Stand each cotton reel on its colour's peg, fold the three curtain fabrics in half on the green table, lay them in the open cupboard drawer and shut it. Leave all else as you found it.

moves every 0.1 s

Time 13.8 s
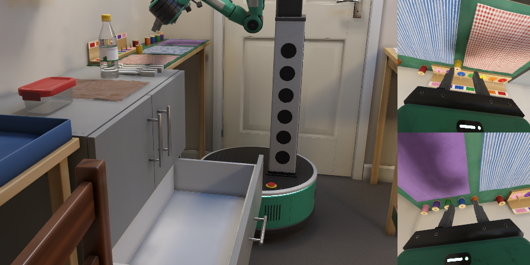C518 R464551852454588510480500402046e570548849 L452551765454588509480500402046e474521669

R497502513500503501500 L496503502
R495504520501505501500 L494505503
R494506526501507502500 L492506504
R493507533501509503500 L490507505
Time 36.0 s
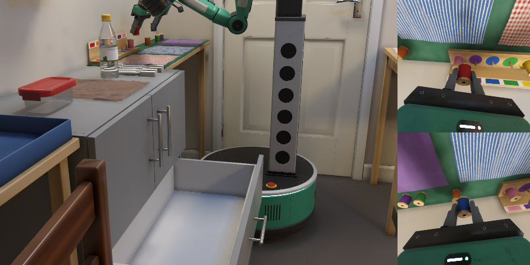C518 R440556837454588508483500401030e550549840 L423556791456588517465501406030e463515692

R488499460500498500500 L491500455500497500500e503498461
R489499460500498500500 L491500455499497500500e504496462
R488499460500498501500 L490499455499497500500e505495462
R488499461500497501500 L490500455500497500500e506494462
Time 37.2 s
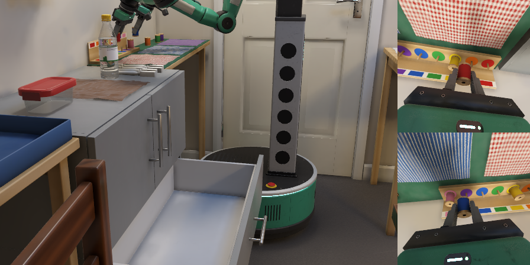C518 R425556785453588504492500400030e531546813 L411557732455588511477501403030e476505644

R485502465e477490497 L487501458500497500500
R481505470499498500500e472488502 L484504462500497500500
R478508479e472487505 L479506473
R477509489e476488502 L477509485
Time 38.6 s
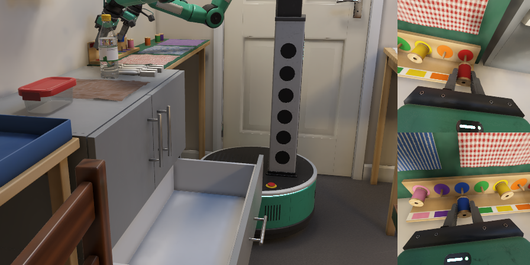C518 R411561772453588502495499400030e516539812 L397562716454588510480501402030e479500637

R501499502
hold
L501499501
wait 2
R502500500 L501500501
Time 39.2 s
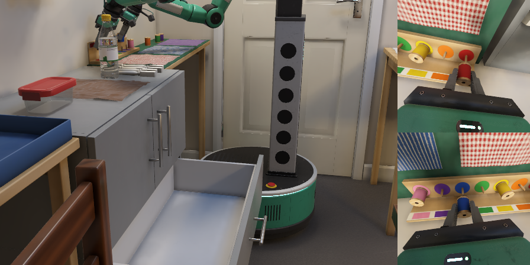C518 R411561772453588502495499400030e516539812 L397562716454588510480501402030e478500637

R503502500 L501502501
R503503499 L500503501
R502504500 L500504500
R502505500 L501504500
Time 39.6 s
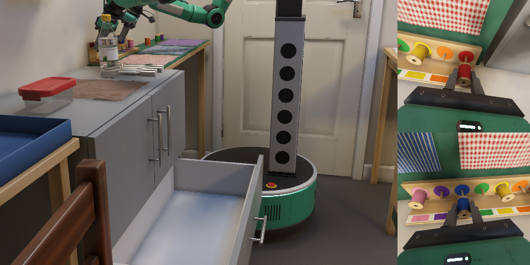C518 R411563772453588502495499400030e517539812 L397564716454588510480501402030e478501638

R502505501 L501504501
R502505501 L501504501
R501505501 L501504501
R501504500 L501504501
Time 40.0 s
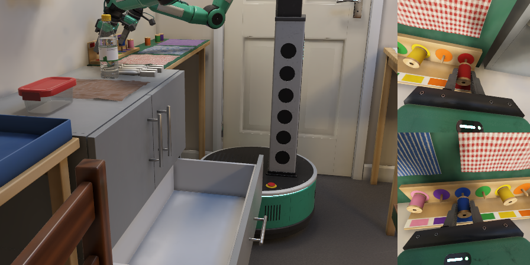C518 R411565772453588502495499400030e518540812 L397566717454588510480501402030e479502638

R501504500 L501504501
R501505501 L502504500
R501505501 L502505501
R501504501 L502505501
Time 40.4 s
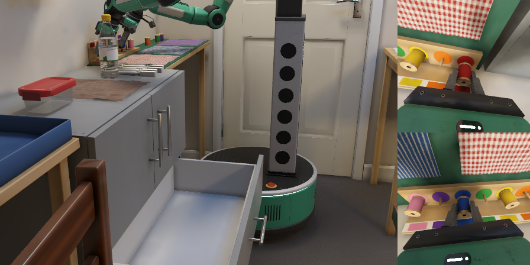C518 R411568771453588502495499400030e519540812 L397569716454588510480500402030e479503639

R501504501 L502505501
R502505501 L501504501
R502505501 L501504501
R502504501 L501503501
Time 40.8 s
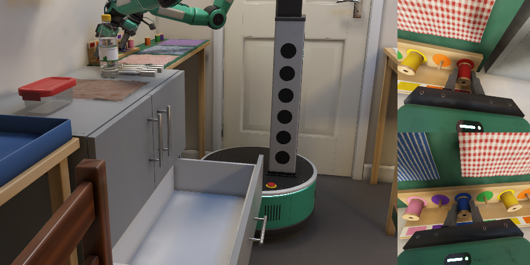C518 R411570771453588502495499400030e519540812 L397571716454588510480500402030e479504639

R501503501 L502502501
L501501501
hold
hold
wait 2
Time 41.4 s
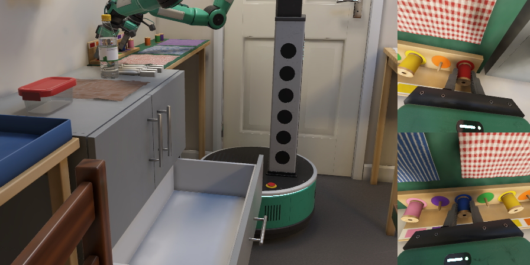C518 R411571771453588502495499400030e519540812 L397572717454588510480500402030e479505640

R502499501500501500516 L502498501500500500516
hold
hold
R501499500
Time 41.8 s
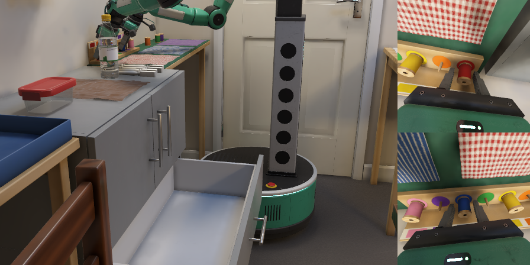C518 R412571772453588503494499400046e519540812 L397572717454588510480501402046e479505640

hold
hold
R501498501 L501498500
R504493500 L504493499
R507487499500499500500 L507486499
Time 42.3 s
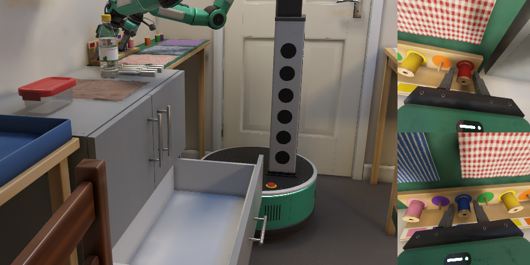C518 R412570771453588502494499400046e520540812 L397571716455589510480501402046e480504639

R511481498 L511479498
R514476500 L515474500
R517474508 L518474511500501501500
R519476519 L519478524499502501500
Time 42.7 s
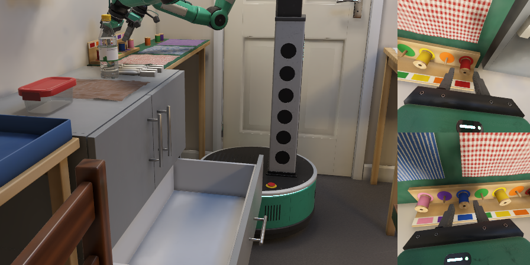C518 R417561772453588502495500400046e522542813 L403561717454588510480501402046e481501635

R517486531500501500500 L517487536499503500500e488505517
R514496539 L514496543500504499500e485509524
R512500542500502500500 L512500545500504500500e486513528
R512500541 L513500544500504500500e487514530
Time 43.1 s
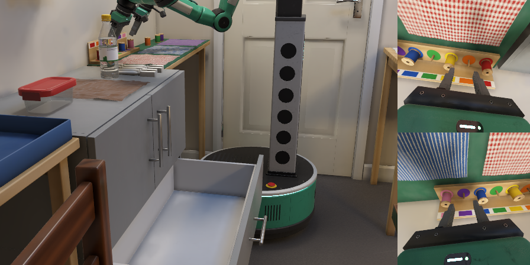C518 R423557788453588503493499400046e528545822 L409558735455588512475500403046e475505645

R513500541500501500500 L513499544500504500500e488513531
R513500541501502500500 L513499544500504500500e489512532
R512500542 L513499544500504500500e489511534
R512500542500502500500 L512499544500504500500e490510534
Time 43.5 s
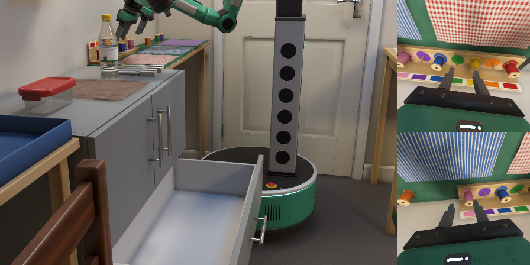C518 R428558805453588504491500400046e534547833 L414558754455588514469500405046e470510658

R512500541 L513499544500504500500e490509535
R513500541500501500500 L513499544500504500500e491508536
R513500541500502500500 L513499544500505501500e493507537
R512499541 L513499544500505501500e494506537
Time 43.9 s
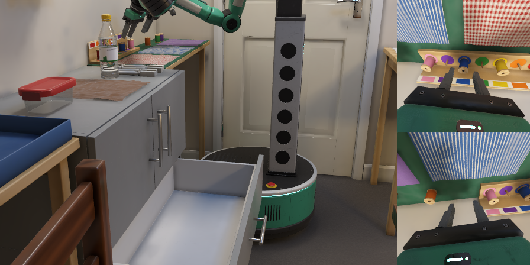C518 R432558823453588505488500401046e541547843 L418558773456588517463500407046e466514673

R512500541500501500500 L513499544500504500500e495505538
R513500541501501500500 L512499543500504500500e496504539
R513500541501502500500 L513500543500504500500e497503538
R512499540500502500500 L513500543501504500500e498502539
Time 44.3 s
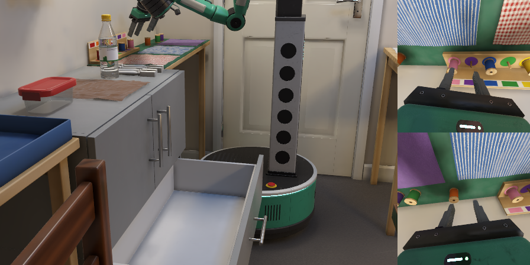C518 R437559842453588506487500401046e548545853 L423559792457588519457499410046e464516690

R512499540500502500500 L512498543501504500500e499501539
R513500540 L513499543500504500500e500500540
R513500540500501500500 L513499543500504500500e502499540
R512499540500502500500 L513499543500504500500e504497540
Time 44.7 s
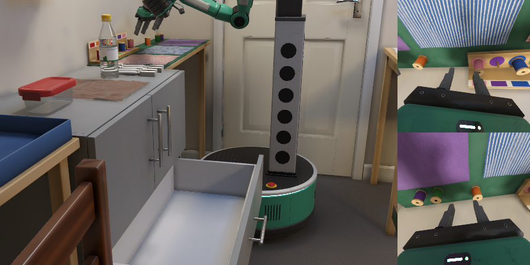C518 R442559859454588507485500401046e554543862 L428559812459588522452499412046e464516707

R512499540 L513499543500504500500e505496540
R512500540501502500500 L512500542501504501500e506495540
R512501540 L510502542501504501500
R512502539 L508505541500503500500
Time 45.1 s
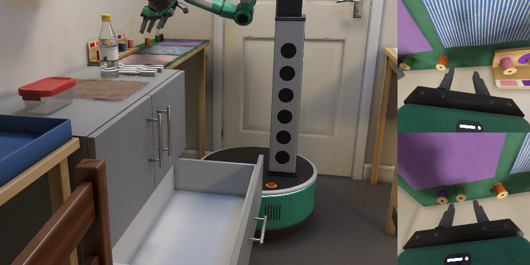C518 R446560877454588508482500402046e560540870 L432559831460588524447499415046e466514724

R510505534500501500500 L506509536
R508509527 L503511529
R505509518 L501509520
R504507512 L501506513
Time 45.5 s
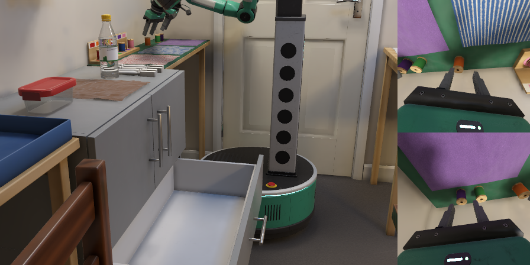C518 R449563890454588509481500402046e564537874 L433564845460589524446499416046e471512739

R502503505 L501503506
R501500501
hold
hold
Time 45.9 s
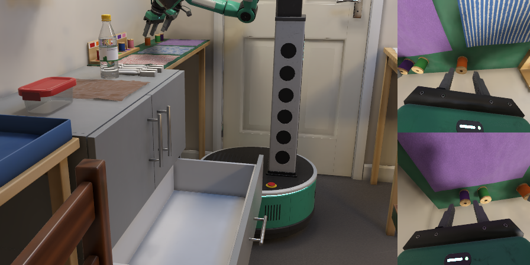C518 R449564892454588509481500402046e565537874 L433565846460588525446499416046e472512741

hold
hold
R501498497 L501498498
L501498497
hold
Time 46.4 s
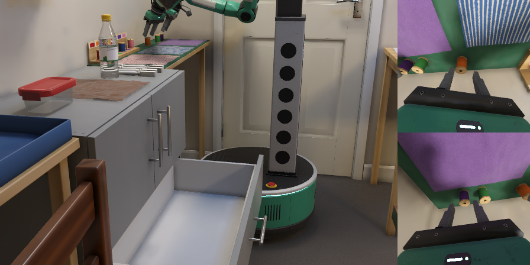C518 R449564891454588509481500402046e565537874 L433565846460588525446499416046e472512740

hold
hold
R500500499 L500500499
R500501499 L500501500
R499502499 L499503501
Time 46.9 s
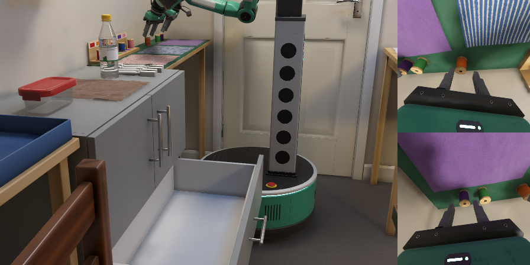C518 R449565891454588509481500402046e565537874 L433566846460588525446499416046e472512740

R498503499 L499503501
R498504499 L499504500
R498504499 L499504500501501500500
R499504499 L499504501
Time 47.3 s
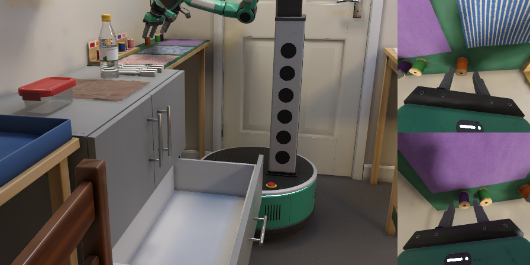C518 R448567892454588509481500402046e564538874 L432568847461588526445500416046e473512741

R499503499 L499504500
R499504499 L499504501
R498504499 L499504501
R498504499 L500503501
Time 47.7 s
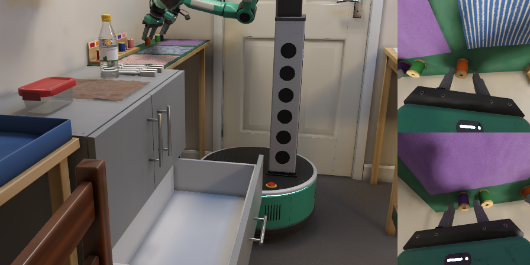C518 R447570891454588509481500402046e563538873 L431570848461588526445500416046e473512743

R498503499 L499503501
R498504499 L499503501
R499504499 L499504501
R499504499 L499504500
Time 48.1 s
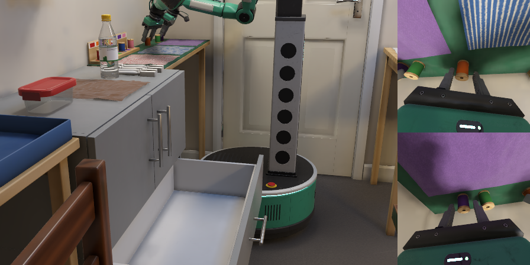C518 R446572891454588509481500402046e562538872 L430572849461588526445500416046e474512744

R499504499 L499504501
R498504499 L499504501
R498504499 L499503501
R498503499 L499503501
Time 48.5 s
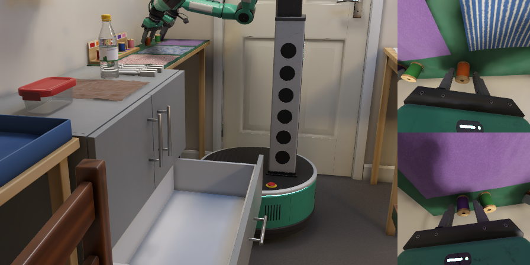C518 R445574891454588509481500402046e562539872 L429574850461588526445500416046e475512746

R499503499500501501500 L499503500
L500501500
R500500499
hold
hold
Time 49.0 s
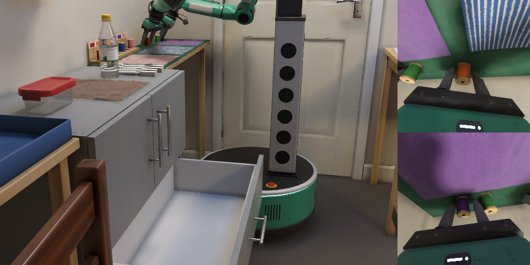C518 R444575891453588509480500402046e561539871 L429575850461588526445500416046e476512747

R501498499501500500495 L500499498501500500495
hold
R501499499500500500495 L501499499500500500495
hold
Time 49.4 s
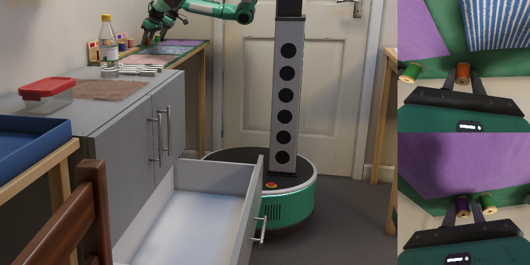C518 R444575891454588510480500402036e562539871 L429575850461588526445500416036e476512746

R501498499500500500495 L501499499500500500495
R500498499
R500499499500500500495 L501499498500500500495
hold
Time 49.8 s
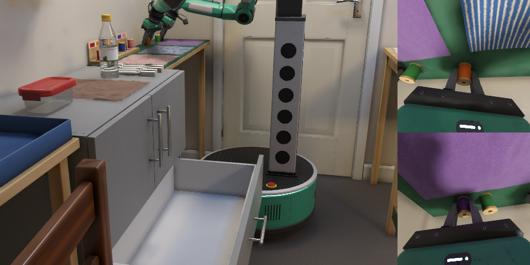C518 R444575892454588509480500402029e561539871 L429575850461588526445500416029e476512747

R501499499500500500495 L501498499500500500495
hold
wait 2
R502493499 L501492499e496496500
R502486498 L502485499e494495498
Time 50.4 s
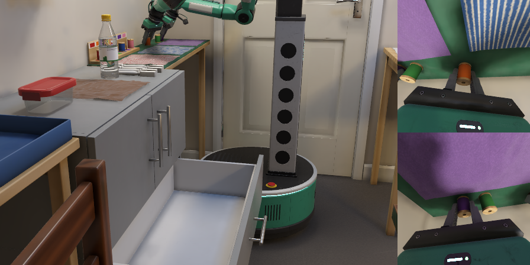C518 R445574892454588509480500402029e562539871 L429574850461588526445500416029e475511746

R503478498 L503477497e492495495
R504473496 L506472495e491495492
R510469490 L512469487
R515469482 L518470479
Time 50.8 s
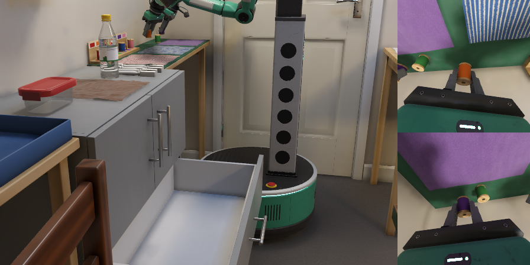C518 R447564890454588509480500402029e562538873 L432563848461588526445500416029e471510741

R517475474 L517476469500499500500
R514482468 L511483462500498500500
R504490463500499500500 L501492458500497500500e489507463
R494496461 L492497457500496500500e490505463
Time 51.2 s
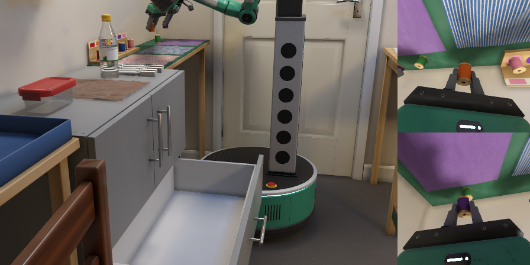C518 R452556877453588509481500402029e565539871 L437556833460588525447500415029e467514726

R489498461500499500500 L488500456500495500500e492505463
R488499460 L488500456499495500500e494504463
R488499460500499500500 L489500456499496500500e495503463
R488500460 L489500456500496500500e497502462
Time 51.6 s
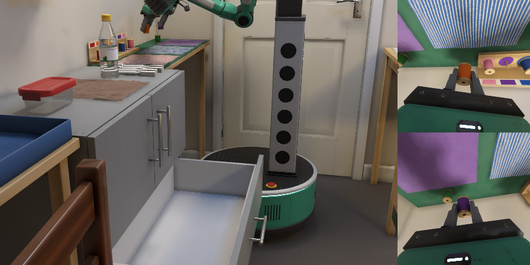C518 R447556860454588509482500402029e559543864 L432556814458588522453500412029e464516709

R487499461500499500500 L488500456500495500500e498502462
R488499461500498500500 L488499456500495500500e499501463
R488500461 L488500456500496500500e500500463
R488500460 L488500457500496500500e501498463
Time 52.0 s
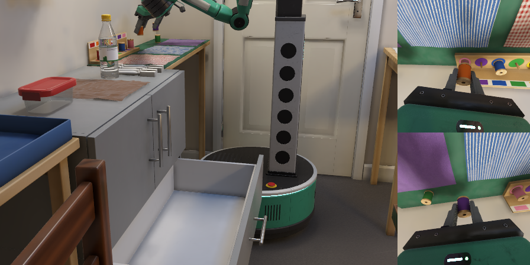C518 R442556843453588508484500401029e551545855 L427556795457588520459500409029e464516692

R488499460500499500500 L488499457500495500500e502497464
R488499461 L488499456500495500500e503496465
R488500461499499500500 L488500456499495500500e504495465
R488500461 L489500457500496500500
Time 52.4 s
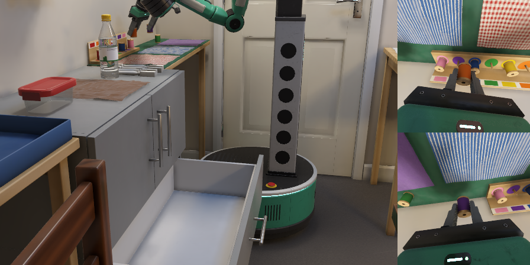C518 R437556826454588507485500401029e544547846 L422556776456588516466500406029e466515676

R488499461500499500500 L489499457500496500500
R488499461 L488499457500495500500
R488499461500499500500 L488499457500495500500
R488500462 L489500457499495500500e507489468
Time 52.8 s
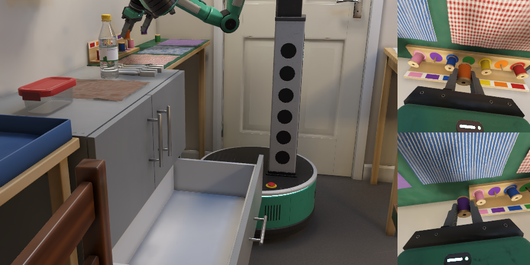C518 R431556809454588507486500401029e536547835 L417556757455588514472501404029e470512661

R488499462500499500500 L489500458499496500500e507487469
R488500462 L488500459500496500500e509488470
R484502465500499501500 L485501459500495500500
R480505470499499501500 L481503463500496500500
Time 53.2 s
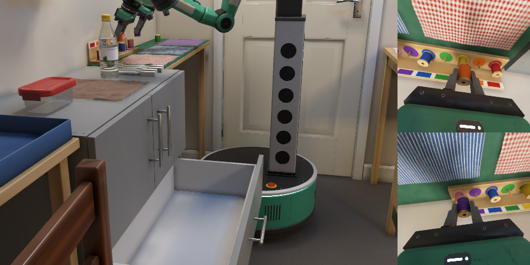C518 R425557793454588507487501401029e529545825 L411557739454588510479500402029e474507648

R478507479499499500500 L478507475
R478509489 L477510486
R482508495 L480508494
R487505497 L486505498
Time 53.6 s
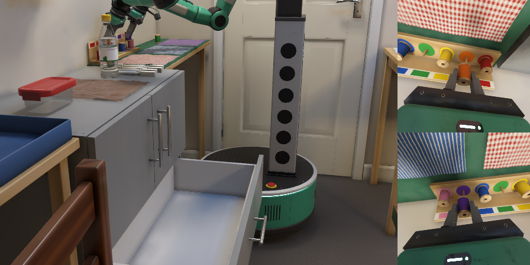C518 R416561786454589506488500401029e522542819 L401561731454588510480500402029e475505646

R494501499 L494501499
L499499500
hold
L501499501
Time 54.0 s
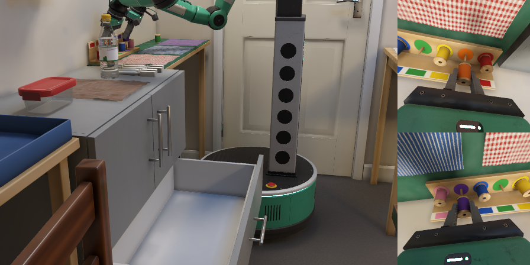C518 R414561785454588506488500401029e521542819 L400562730454588510480500402029e475506646

R501500501
hold
R501500502 L502499501
R501500503 L502499503
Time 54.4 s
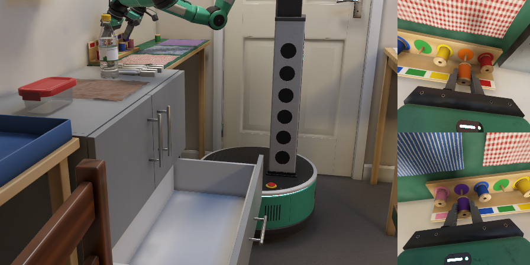C518 R414561785454588506488500401029e521542819 L399562730454588510480500402029e475506646

hold
hold
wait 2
R502500501 L501500500
R502501501 L502501501
